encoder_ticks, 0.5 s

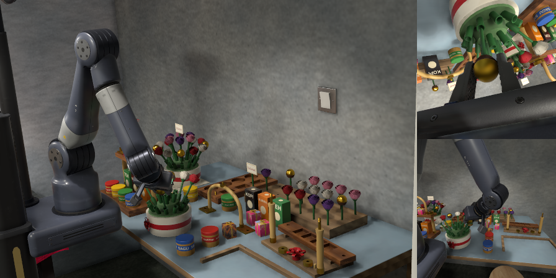R joints 74 34 119 47 68 -144, 265 -170 999, 54 56 -62, -63 76 14, 30. Torso joints 575. Base. Camera -514 -1550 1557, 56 79 -25, 81 -59 -7
2891,2430,3397,2578,2826,407,30,575,0,0,2048

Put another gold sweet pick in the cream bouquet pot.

2865,2476,3415,2620,2776,363,26,575,0,0,2048
